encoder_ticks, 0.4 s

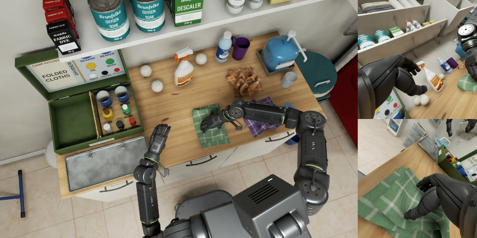R joints 69 42 -91 96 98 -45 -43, 475 -77 917, 0 2 -100, 7 100 2, 70, tips 12 -2 104, 18 80 105, 3 80 106, -10 81 102, -23 82 89. L joints -8 21 5 129 -107 38 140, 473 149 1071, 64 -51 -58, -45 36 -82, 38, tips 13 -14 104, 18 -65 105, 3 -65 105, -11 -65 102, -24 -66 92. Torso joints 801. Base. Camera 141 207 2077, 35 -12 -93, -29 -96 1
2829,2528,1009,3139,3163,1532,1558,70,12,-2,104,18,80,105,3,80,106,-10,81,102,-23,82,89,1954,2286,2100,3516,828,2477,3636,38,13,-14,104,18,-65,105,3,-65,105,-11,-65,102,-24,-66,92,801,0,0,2048

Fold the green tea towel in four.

2825,2529,1007,3142,3159,1536,1560,71,13,-2,104,18,81,105,3,81,105,-10,81,102,-23,81,90,1955,2286,2099,3515,828,2477,3636,39,13,-14,104,17,-66,105,3,-65,105,-11,-64,102,-23,-66,92,801,0,0,2048
